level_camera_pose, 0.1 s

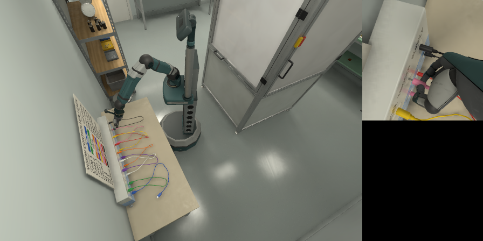R -511 1142 639, -17 57 -81, -26 76 59, 1, tips 19 35 106, 19 56 108, 7 46 62. Base. Camera 1283, 1 84 54, 100 -1 0
R372785410483557419474576559001t500500500i500500500m500500500 B500500500

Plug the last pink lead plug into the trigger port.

R372785410484557419474576559000t502515492i503486490
